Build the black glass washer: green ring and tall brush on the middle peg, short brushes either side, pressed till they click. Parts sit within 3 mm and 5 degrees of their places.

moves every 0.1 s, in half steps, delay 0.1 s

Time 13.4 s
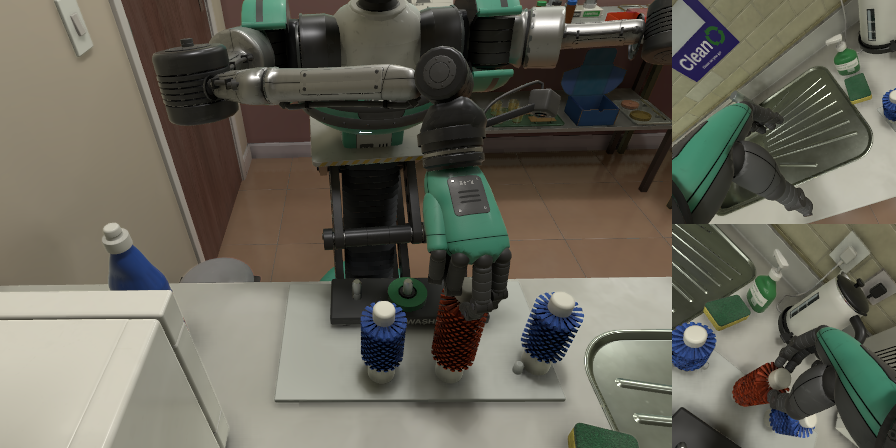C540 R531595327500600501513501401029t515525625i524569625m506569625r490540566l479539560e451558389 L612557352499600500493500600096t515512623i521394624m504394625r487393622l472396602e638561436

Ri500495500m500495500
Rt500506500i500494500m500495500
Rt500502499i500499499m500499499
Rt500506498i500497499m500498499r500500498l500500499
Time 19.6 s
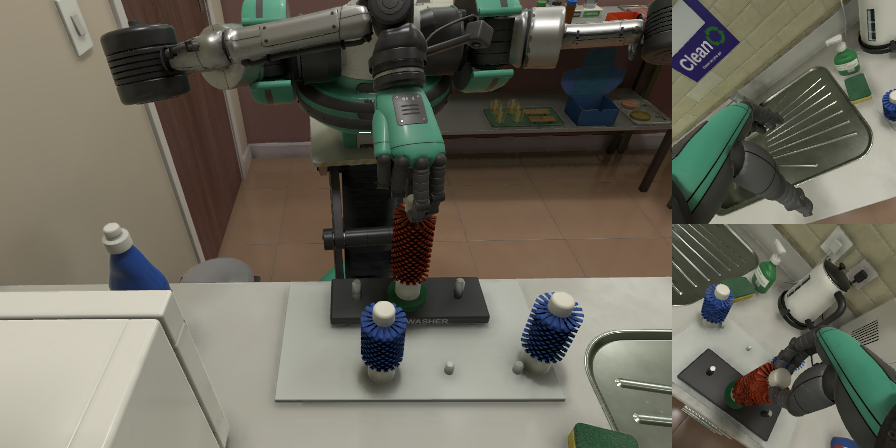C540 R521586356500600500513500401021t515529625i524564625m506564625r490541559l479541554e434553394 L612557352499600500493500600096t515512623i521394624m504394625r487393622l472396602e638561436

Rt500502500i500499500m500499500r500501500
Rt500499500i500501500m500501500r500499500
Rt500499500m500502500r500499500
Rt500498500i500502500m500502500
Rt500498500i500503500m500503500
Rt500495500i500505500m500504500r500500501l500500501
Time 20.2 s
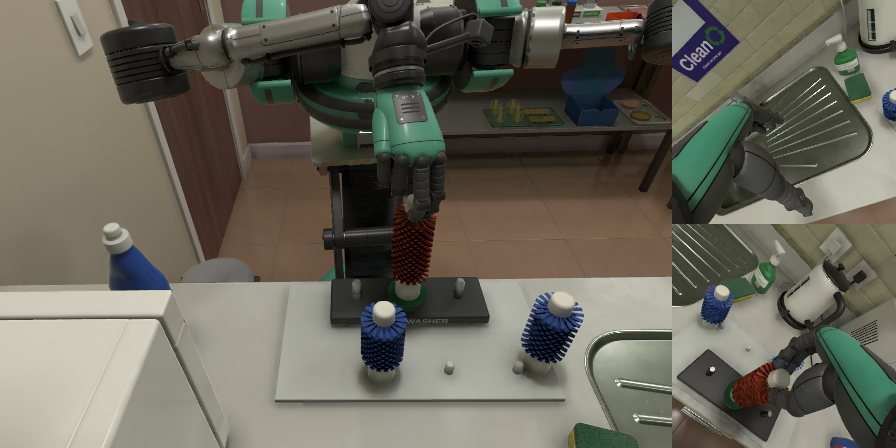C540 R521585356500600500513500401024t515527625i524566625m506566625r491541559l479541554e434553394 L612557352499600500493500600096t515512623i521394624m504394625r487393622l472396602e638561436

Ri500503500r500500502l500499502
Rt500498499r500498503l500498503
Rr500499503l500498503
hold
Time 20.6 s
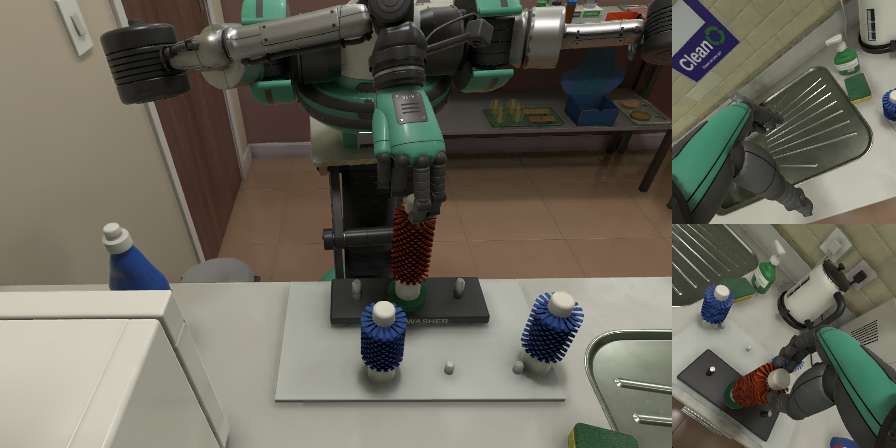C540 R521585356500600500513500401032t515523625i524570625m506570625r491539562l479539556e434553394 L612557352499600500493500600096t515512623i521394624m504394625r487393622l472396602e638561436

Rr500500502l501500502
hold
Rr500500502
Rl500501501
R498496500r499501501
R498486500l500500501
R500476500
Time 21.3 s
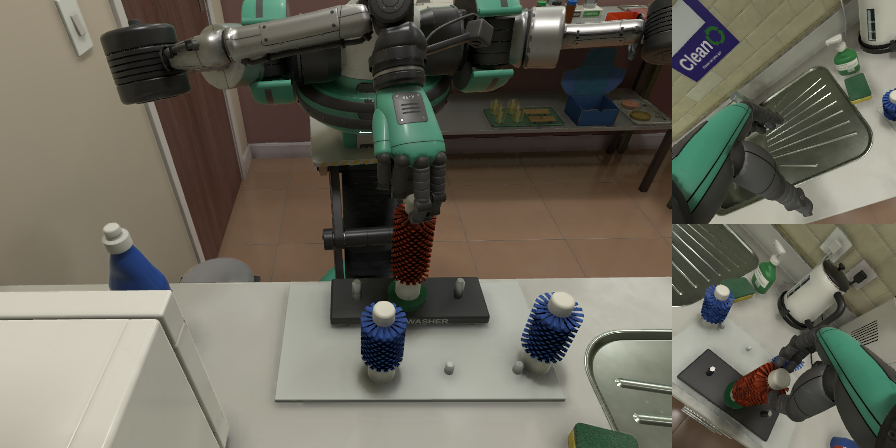C540 R520585356500600500513500401032t515524624i524570625m506570625r490540565l479539559e434553394 L612557352499600500493500600096t515512623i521394624m504394625r487393622l472396602e638561436

R504468501
R510470500t500498500i500502500m500502500
R528486493
R547506486
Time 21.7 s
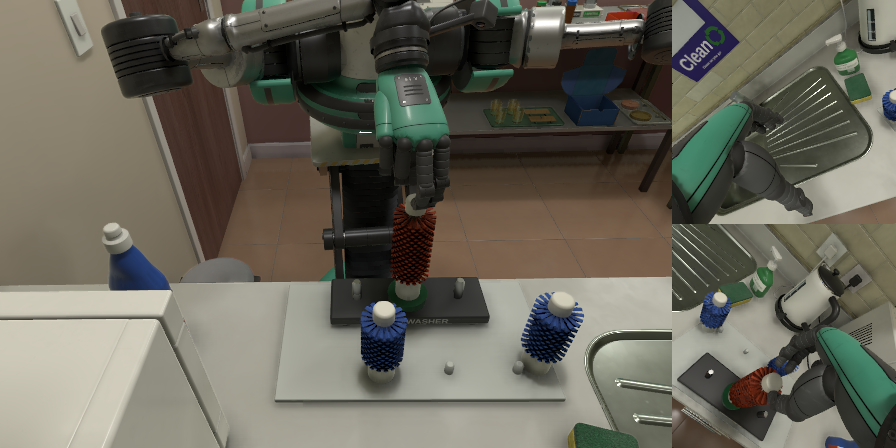C540 R522579356500600500513500401033t515523624i524571625m506571625r490540566l479539560e438550394 L612557352499600500493500600096t515512623i521394624m504394625r487393622l472396602e638561436

R570522480
R588528472
R592534463
R589534452
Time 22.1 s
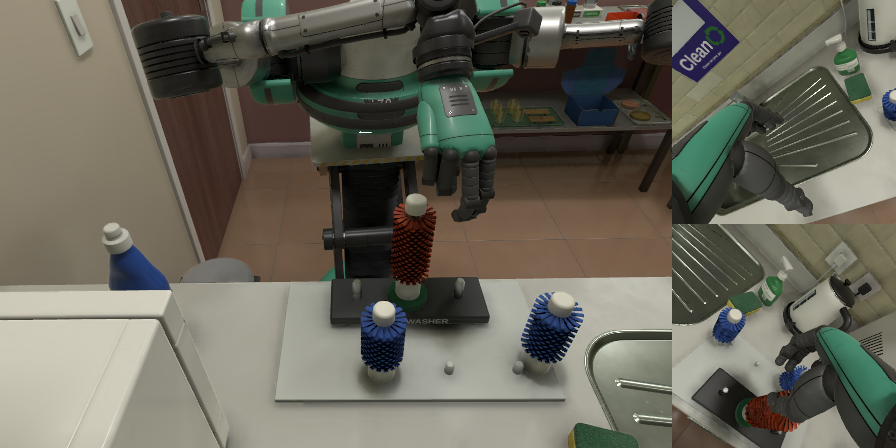C540 R537584351500600501513501401035t515522624i524572625m506572625r490540566l479539560e454551390 L612557352500600500493500600096t515512623i521394624m504394625r487393622l472396602e638561436

R581534443
R574534434
R565534430498500498500
R556530434
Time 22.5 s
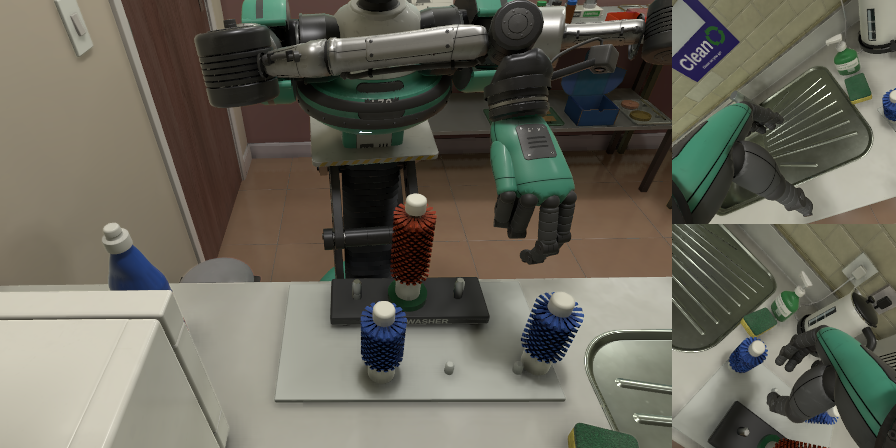C540 R554591338499600501513501401035t515522624i524572625m506572625r490540566l479539560e473554390 L612557352500600500493500600096t515512623i521394624m504394625r487393622l472396602e638561436

R536530455498500498500
R518530477
R504518490
R501506496
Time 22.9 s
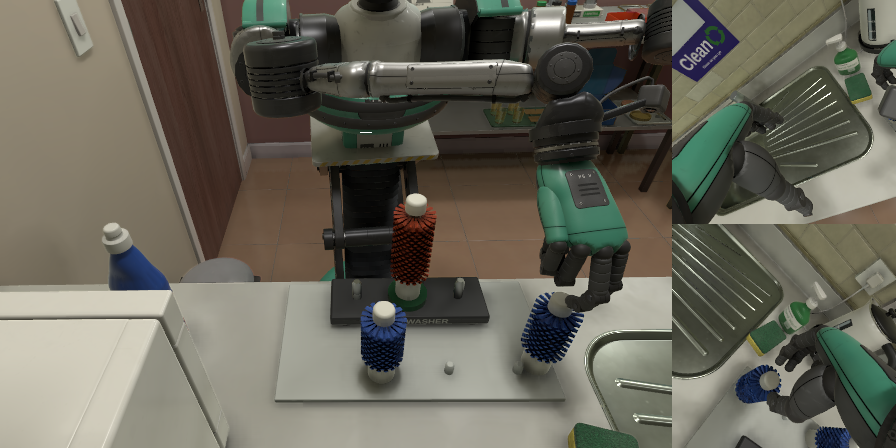C540 R561597330500600501513501401035t515522624i524572625m506572625r490540566l479539560e480558390 L613557352499600500493500600096t515512623i521394624m504394625r487393622l472396602e638561436

hold
hold
R498508500
R496518497
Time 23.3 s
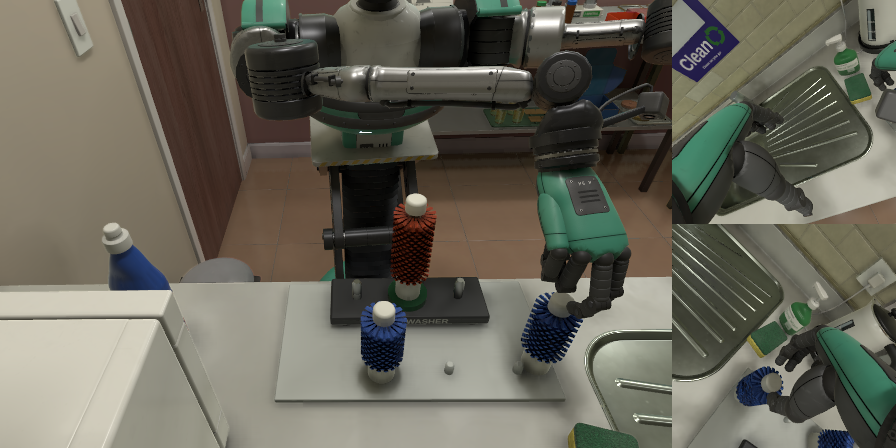C540 R561598330500600500513500401035t515522624i524572625m506572625r490540566l479539560e480558390 L612557352499600500493500600096t515512623i521394624m504394625r487393622l472396602e638561436

R496522497
R498520500t500503500i500497500m500497500
R500520502i500498500m500498500l500500499
R500518502t500506499i500497499m500497499r500501498l500500498
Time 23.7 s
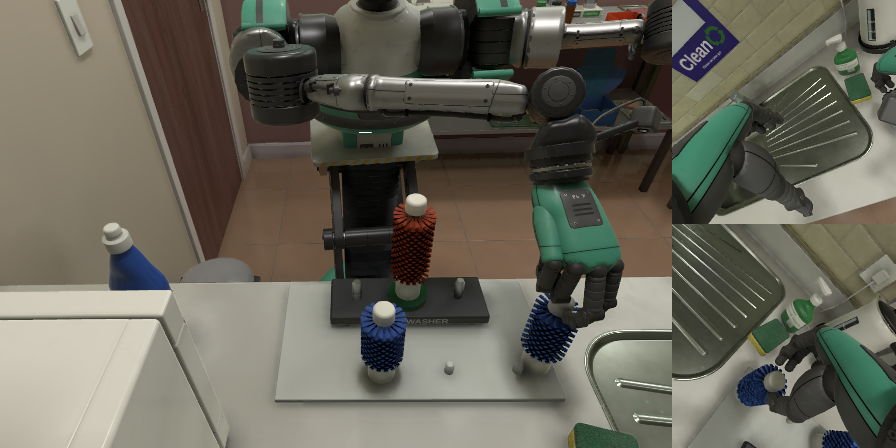C540 R560602329500600500513500401033t515523624i524570625m506570625r490540566l479539560e479560390 L612557352499600500493500600096t515512623i521394624m504394625r487393622l472396602e638561436

R500510500t500501500i500499500m500499500r500500501l501500500
Rt500504499i500497499m500497499r500500499l500500499
R500500500t500499501i500500501m500500501r500500501l500500501
Rt500502500i500499500m500499500l500501500
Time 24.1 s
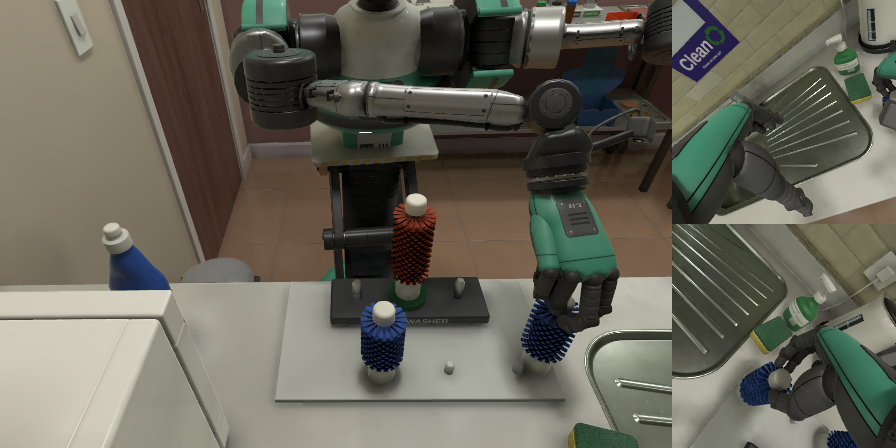C540 R560604329500600500513500401027t515526624i524568625m506568625r490540565l479539559e479561390 L612557352499600500493500600096t515512623i521394624m504394625r487393622l472396602e638561436

Rt500499501m500499501l500500501
Rt500504500i500495500m500495500
Rm500495500
Rt500505500i500496500m500494500
Rt500499500i500497500m500499500
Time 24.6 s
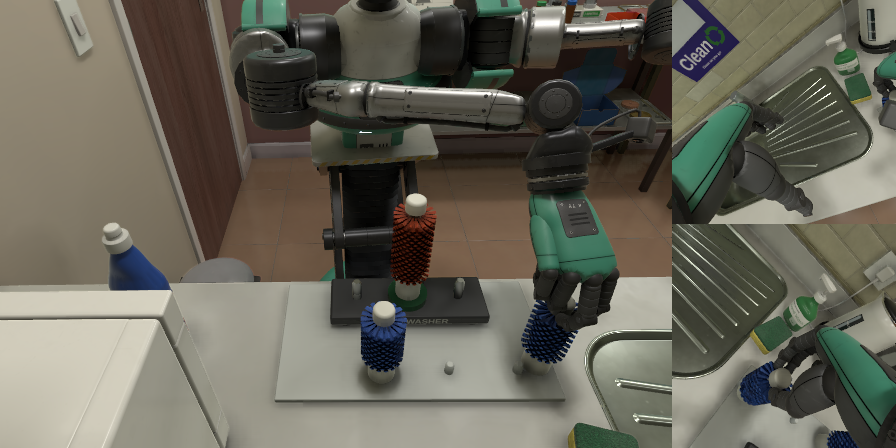C540 R560604329500600500513500401022t515528624i524564626m506564626r490540566l478539560e479561390 L612557352499600500493500600096t515512623i521394624m504394625r487393622l472396602e638561436

Rt500505499m500498499l501500499
Rt500507498i499498499m500498498r500500497l501500497
Rt501509498i499497499m500496498
Rt501507498m500496499r500500497
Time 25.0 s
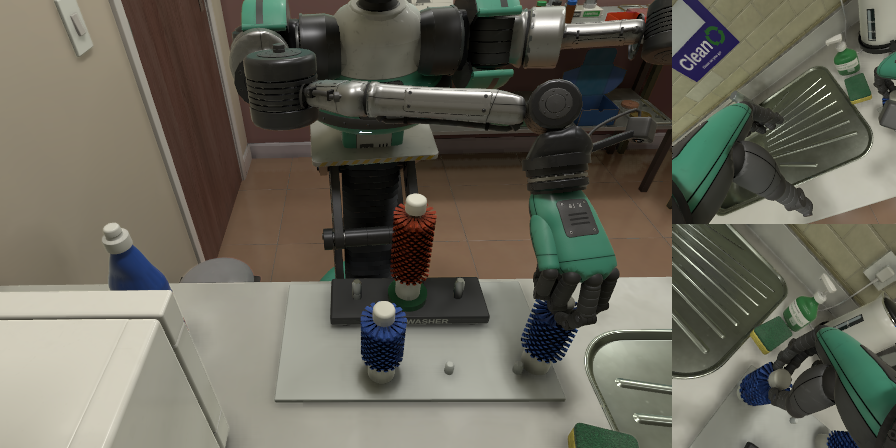C540 R560604329500600500513500401020t515529624i524563625m506564625r490540564l479539558e479561390 L612557352499600500493500600096t515512623i521394624m504394625r487393622l472396602e638562436

Rr500500497l500500498
Rl500501498
hold
R498496500r500501498l500501498
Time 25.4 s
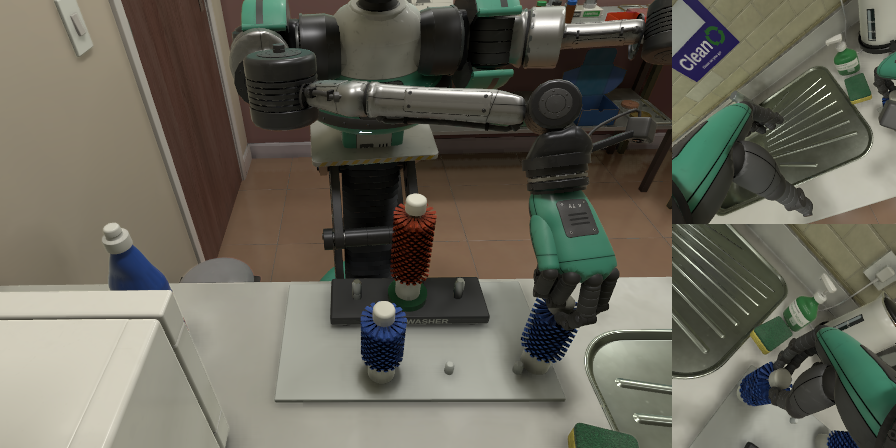C540 R560604329500600500513500401020t515529624i524563625m506563626r490540561l479540555e479561390 L612557352499600500493500600096t515512623i521394624m504394625r487393622l472396602e638561436

R498486500
R500474500
R500464502500496500500
R499458504500492500500
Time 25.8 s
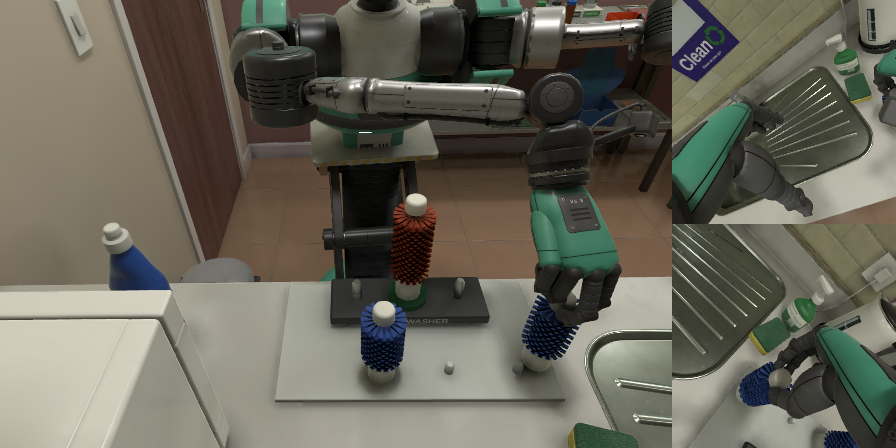C540 R560601329500600500513500401020t515529624i524563626m506563626r490541559l478540554e479559390 L612557352499600500493500600096t515512623i521394624m504394625r487393622l472396602e638561436

R495444507500486500500
R487436514500482500500
R470448535500478500500
R452468557500474500500
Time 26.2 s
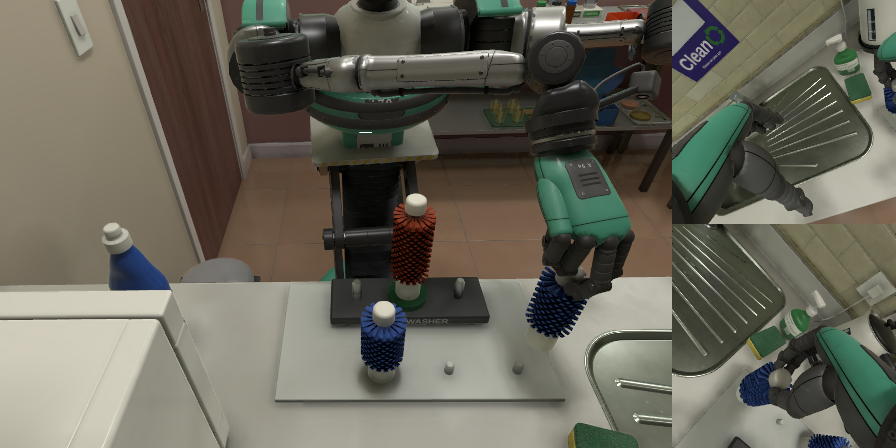C540 R559589331500600500524500403020t515529624i524563626m506563626r490541559l478540554e473554390 L612557352499600500493500600096t515512623i521394624m504394625r487393622l472396602e638561436

R437482572500472500500
R432486578500474500500
R439490575502476500500
R448492564502478502500
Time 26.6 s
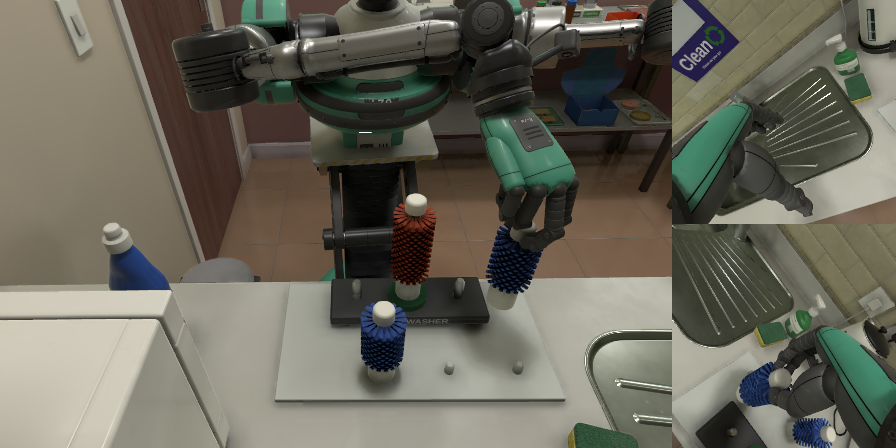C540 R546585346501600499542499409020t515529624i524563626m506563626r490541559l478540554e452554389 L612557352499600500493500600096t515512623i521394624m504394625r487393622l472396602e638562436

R466498543502484502500
R482504523502490500500
R490508510502494500500
R493510507502496500500
